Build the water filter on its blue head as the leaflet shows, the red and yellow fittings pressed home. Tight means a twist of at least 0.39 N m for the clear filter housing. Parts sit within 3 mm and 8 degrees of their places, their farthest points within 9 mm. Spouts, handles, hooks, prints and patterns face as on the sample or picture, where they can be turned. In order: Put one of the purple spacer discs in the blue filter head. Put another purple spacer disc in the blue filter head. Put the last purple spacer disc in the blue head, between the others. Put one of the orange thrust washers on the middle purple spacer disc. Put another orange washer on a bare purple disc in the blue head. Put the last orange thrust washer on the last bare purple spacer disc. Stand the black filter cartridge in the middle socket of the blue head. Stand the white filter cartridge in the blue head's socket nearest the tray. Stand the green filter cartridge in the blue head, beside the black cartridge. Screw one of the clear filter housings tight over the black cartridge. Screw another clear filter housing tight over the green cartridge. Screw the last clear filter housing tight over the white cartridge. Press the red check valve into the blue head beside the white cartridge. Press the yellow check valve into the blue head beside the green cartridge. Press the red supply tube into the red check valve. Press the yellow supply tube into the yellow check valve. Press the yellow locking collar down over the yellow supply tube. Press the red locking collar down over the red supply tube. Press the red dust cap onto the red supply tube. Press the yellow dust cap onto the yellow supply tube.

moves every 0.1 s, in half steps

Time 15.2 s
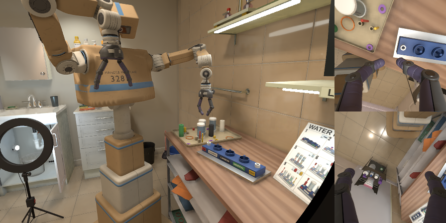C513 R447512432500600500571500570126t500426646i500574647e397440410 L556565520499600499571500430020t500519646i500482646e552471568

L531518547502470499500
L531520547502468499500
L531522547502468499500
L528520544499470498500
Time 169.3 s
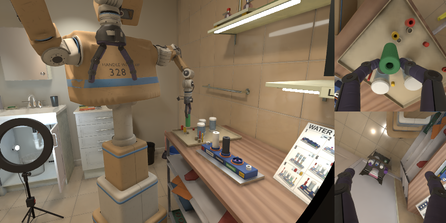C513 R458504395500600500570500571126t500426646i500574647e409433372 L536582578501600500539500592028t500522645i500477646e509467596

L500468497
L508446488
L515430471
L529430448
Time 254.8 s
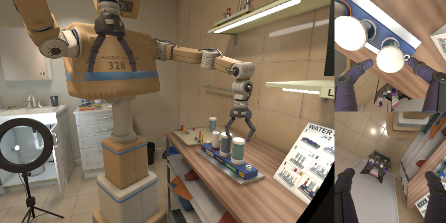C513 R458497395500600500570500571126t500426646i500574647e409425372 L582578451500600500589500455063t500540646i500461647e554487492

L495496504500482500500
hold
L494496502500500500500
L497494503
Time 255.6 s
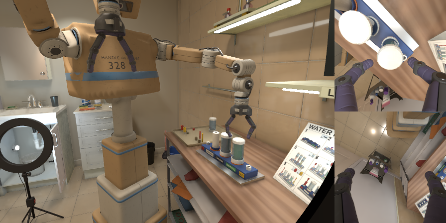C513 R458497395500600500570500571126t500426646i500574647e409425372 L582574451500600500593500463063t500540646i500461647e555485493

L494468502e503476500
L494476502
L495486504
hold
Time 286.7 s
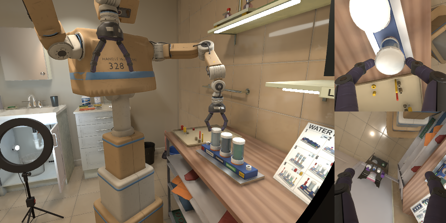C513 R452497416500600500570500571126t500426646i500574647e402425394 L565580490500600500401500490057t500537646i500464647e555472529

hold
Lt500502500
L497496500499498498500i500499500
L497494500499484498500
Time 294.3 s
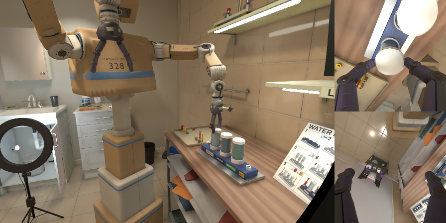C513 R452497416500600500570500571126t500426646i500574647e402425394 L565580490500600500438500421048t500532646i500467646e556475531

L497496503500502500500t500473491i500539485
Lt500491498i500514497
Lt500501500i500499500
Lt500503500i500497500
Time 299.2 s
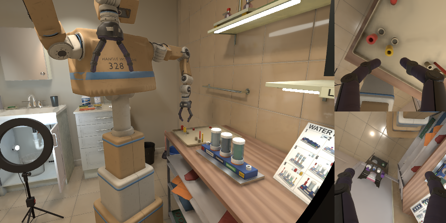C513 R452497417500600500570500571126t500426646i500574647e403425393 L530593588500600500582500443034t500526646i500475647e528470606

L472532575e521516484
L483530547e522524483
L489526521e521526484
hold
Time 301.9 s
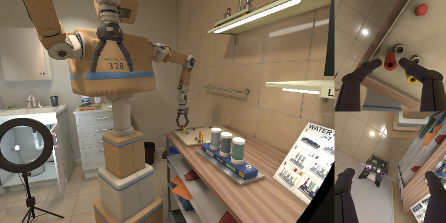C513 R452497416500600500570500571126t500426646i500574647e402425393 L527609598500600500582500443029t500523646i500478647e536483598

Lt500496500i500505500
Lt500496500i500505500
Lt500496500i500505500
Lt500496500i500505500
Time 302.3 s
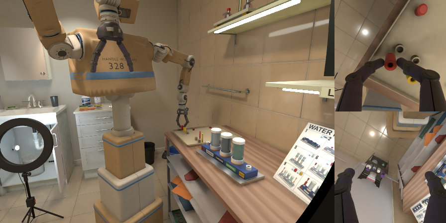C513 R452497416500600500570500571126t500426646i500574647e402425393 L527609598500600500582500443020t500519646i500482647e536483598

Lt500495499i500508497
Lt500484493i500526488
Lt500473486i500540475
L497496500t500470482i500542471
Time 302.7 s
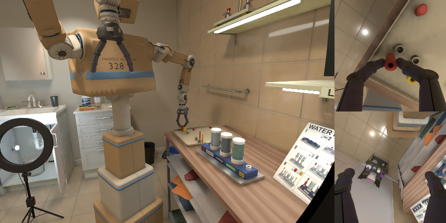C513 R452497416500600500570500571126t500426646i500574647e402425393 L527609598500600500582500443015t500517645i500485646e536483598

L497490500t500469483i500542471
L497482500i500542472
L497470500t500471484
L497462500
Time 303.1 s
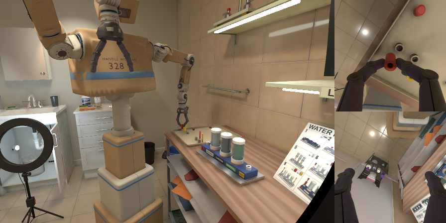C513 R452497416500600500570500571126t500426646i500574647e402425393 L527606599500600500582500443014t500516645i500486646e535480599

L497464500
L497476500
L497486500
hold
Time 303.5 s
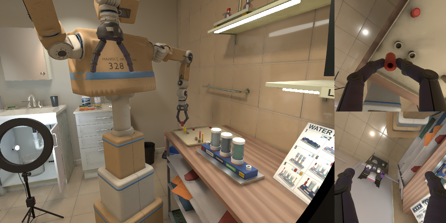C513 R452497416500600500570500571126t500426646i500574647e402425393 L527601598500600500582500443014t500516645i500486646e533475602

hold
hold
L499484498500498500500
L501470492500496500500
L507454472500492500500
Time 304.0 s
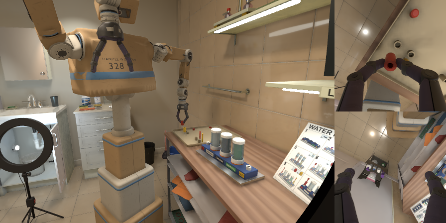C513 R452497416500600500570500571126t500426646i500574647e403425393 L527598598500600500583500444014t500516645i500486646e532472603

L516446446500486500500
L526452421501480502500
L532466403501478502500
L535482395501478502500
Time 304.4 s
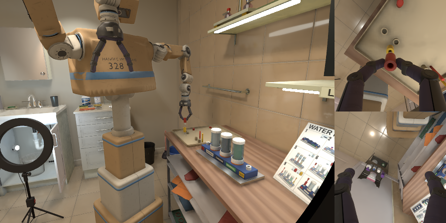C513 R451497416500600500570500571126t500426646i500574647e403425393 L532590583500600501589501455014t500516645i500486646e530467605

L535490395500478500500
L537494390500476500500
L534494393501476502500
L534494393501476502500
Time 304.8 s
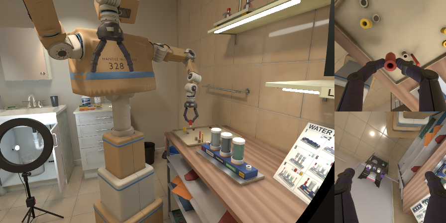C513 R452497416500600500570500571126t500426646i500574647e403425394 L540588561499600501595501469014t500516645i500486646e538476597

L534494390502476499500
L535494392502476499500
L534494393503476500500
L534494393501476502500
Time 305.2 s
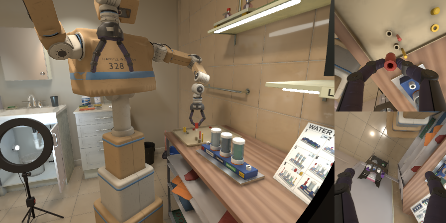C513 R452497416500600500570500571126t500426646i500574647e402425394 L548588539499600501599502486014t500516645i500486646e547486582

L534494393500478500500
L534496396502478499500e529524397
L534498396502478499500e524518394
L530502404502480499500
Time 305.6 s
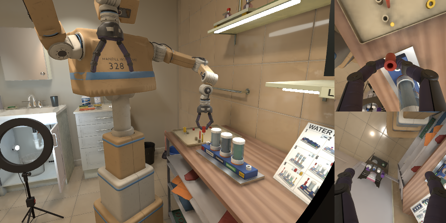C513 R452497416500600500570500571126t500426646i500574647e402425394 L555588517498600502600502502014t500516645i500486646e553492562

L524508421502482499500
L513516451
L506520479499494498500
L500514497
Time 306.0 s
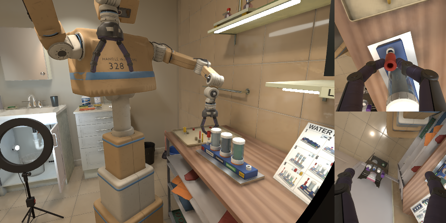C513 R452497416500600500570500571126t500426646i500574647e402425394 L559591506498600503599502511014t500516645i500486646e554495550

L498504501
hold
hold
L494500500499500498500
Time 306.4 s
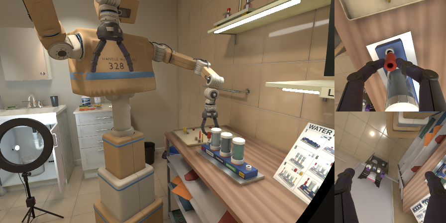C513 R452497416500600500570500571126t500426646i500574647e402425394 L559592506498600502599502511014t500516645i500486646e553496550

L493504501497500500500
L493510501
L496512501
L496514501
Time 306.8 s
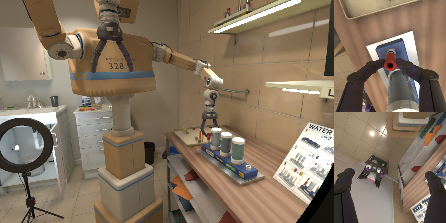C513 R452497416500600500570500571126t500426646i500574647e402425394 L559594506498600501599502511014t500516645i500486646e553497551

L497514500
L497514500
L498510501
L498504501
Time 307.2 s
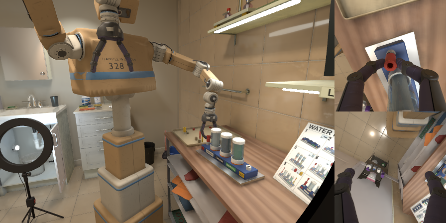C513 R452497416500600500570500571126t500426646i500574647e402425394 L559598506498600501599502511014t500516645i500486646e552499550

L497500500499500498500
hold
hold
L496504501
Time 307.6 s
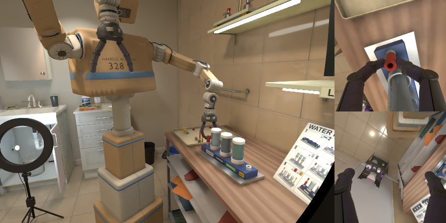C513 R452497416500600500570500571126t500426646i500574647e402425394 L559598506498600500599501511014t500516645i500486646e552499550

L496508501
L494514502
L495520504
L494522505
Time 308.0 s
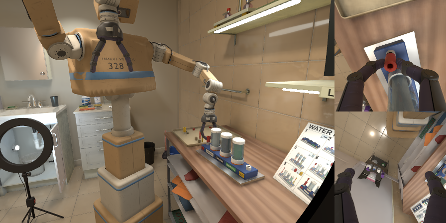C513 R451497416500600500570500571126t500426646i500574647e403425394 L559599506499600500599501511013t500516644i500486645e552499550

L493526504
hold
hold
hold
L494518505
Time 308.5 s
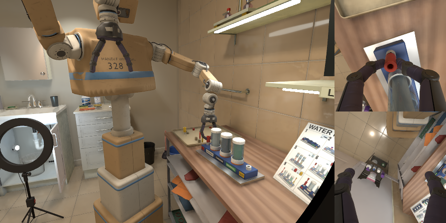C513 R451497416500600500570500571126t500426646i500574647e403425394 L559599506499600500599501512013t500516644i500486644e552500550

L495510504
L497504503
L497498503
L497498503
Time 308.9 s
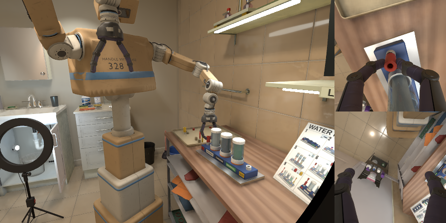C513 R452497416500600500570500571126t500426646i500574647e403425394 L559599506499600500599501511013t500516644i500486645e552499550

L497498503
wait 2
L496496501
hold
L497494500
hold
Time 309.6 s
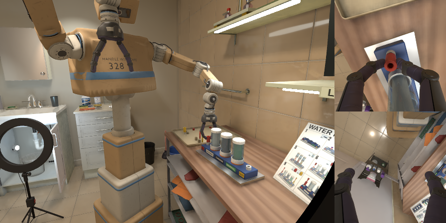C513 R452497416500600500570500571126t500426646i500574647e402425394 L559598506498600500599502511014t500516644i500486645e552499550

hold
Lt500477489i500534481
Lt500492497i500513495
Lt500501500i500499500
Lt500503500i500497500
Lt500504500i500495500
Lt500506500i500492500
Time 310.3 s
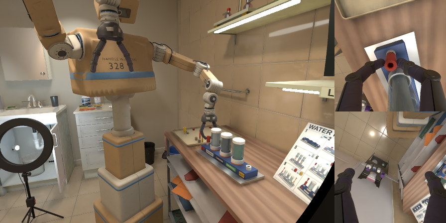C513 R452497416500600500570500571126t500426646i500574647e402425394 L559598506498600500599502511021t500520645i500483646e552499550

Lt500506501
Lt500503501
hold
hold
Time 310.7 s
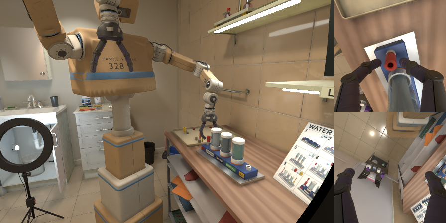C513 R452497416500600500570500571126t500426646i500574647e402425394 L559598506498600500599502511032t500525646i500476646e552499550

L497486503
L497472503
L494460511500504500500
L489458523500510500500t500501500i500499500
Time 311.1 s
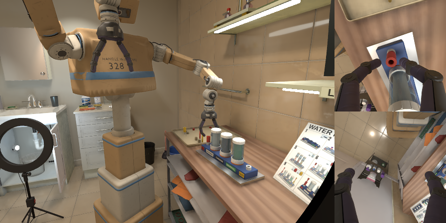C513 R452497416500600500570500571126t500426646i500574647e402425394 L558593507499600500600501509032t500525646i500476646e553497552

L480466553500520500500
L471480576500530500500
L464492595500536500500
L462498600500538500500
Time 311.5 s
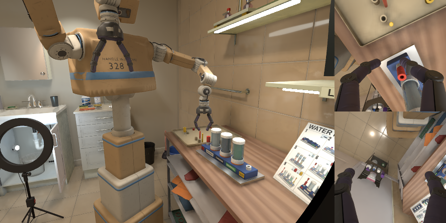C513 R452497416500600500570500571126t500426646i500574647e402425394 L552589523499600500599501488034t500526646i500475646e552492566

L462502600500538500500
L462506600500538500500
L462508600500536500500
L464506598500536500500
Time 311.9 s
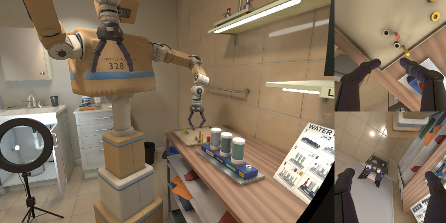C513 R452497416500600500570500571126t500426646i500574647e402425394 L545591543500600501593501463034t500526646i500475646e546487583

L462506600500538500500
L461508601498538501500
L461510601500538500500
L462510600499538498500
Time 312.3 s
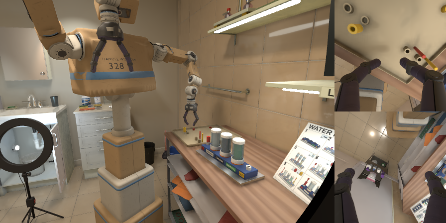C513 R452497417500600500570500571126t500426646i500574647e402425393 L538593564500600501580501440034t500526646i500475646e539479595

L462512600499538498500
L464514598499538498500
L468514584500534500500
L475516565500526500500
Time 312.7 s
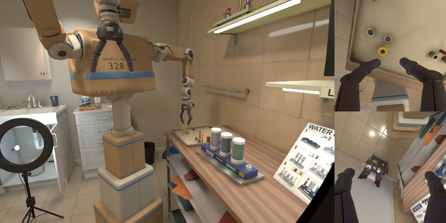C513 R452497417500600500570500571126t500426646i500574647e402425393 L532596581500600501564501423034t500526646i500475646e534473601

L486520536499514498500
L493520514499506498500
L497512500
L496504498
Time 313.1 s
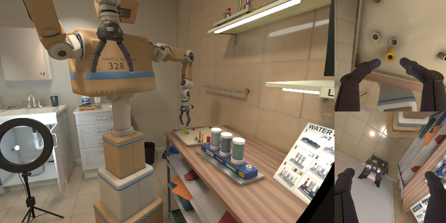C513 R452497416500600500570500571126t500426646i500574647e403425393 L531601585500600500559500419034t500526646i500475646e535476600

hold
hold
L497506500
L497516500
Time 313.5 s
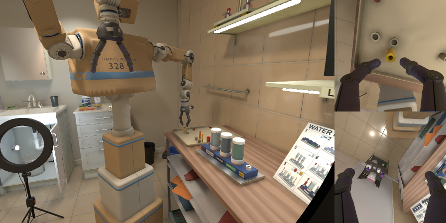C513 R452497416500600500570500571126t500426646i500574647e402425393 L530602586500600500559500419034t500526646i500475646e535476600

L497526500
L498530501
L497526500
L499518498
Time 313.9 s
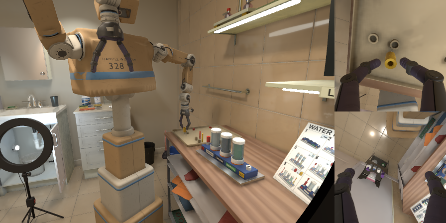C513 R452497416500600500570500571126t500426646i500574647e402425393 L530608586500600500559500419034t500526646i500475646e537482598

hold
L497500500
hold
Lt500496500i500504500
hold
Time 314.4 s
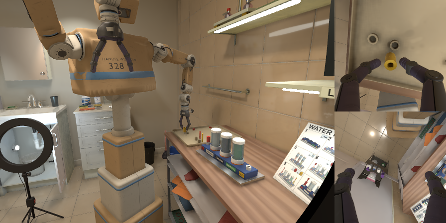C513 R452497416500600500570500571126t500426646i500574647e402425393 L530609585500600500559500419031t500524646i500476646e537483597

Lt500496500
Lt500496500i500504500
Lt500496500i500504500
Lt500496500i500504500
